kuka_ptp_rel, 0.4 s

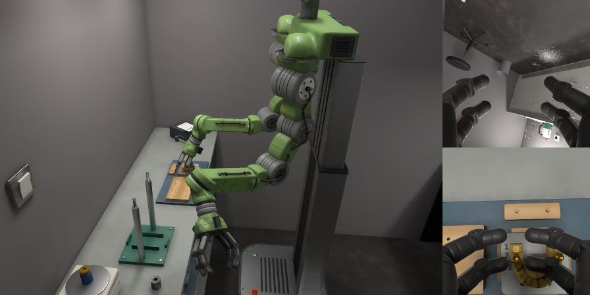R joints -17 -19 43 73 17 -86 132, 530 -95 841, 44 0 -90, 0 -100 0, 18, tips 18 -17 131, 18 17 131, -18 17 131, -18 -17 130. L joints 40 -12 35 85 99 108 140, 285 611 956, -30 70 -65, -78 -57 -26, 66, tips 18 41 147, 18 -41 147, -18 -41 147, -18 41 147. Torso joints 777. Base. Camera 228 1288 1711, 7 -87 -48, -100 -9 1

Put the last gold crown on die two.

R: PTP_REL {A1 -0.10, A2 -2.53, A3 3.19, A4 3.37, A5 1.16, A6 -3.42, A7 0.98}
R: GRIP(30.1)
R: SET_thumb({thumb_x 0.0, thumb_y -8.1, thumb_z 0.0})
R: SET_index({index_x 0.0, index_y 7.9, index_z 0.1})
R: SET_middle({middle_x 0.0, middle_y 7.9, middle_z 0.1})
R: SET_ring({ring_x 0.0, ring_y -7.7, ring_z 0.1})
L: GRIP(66.2)
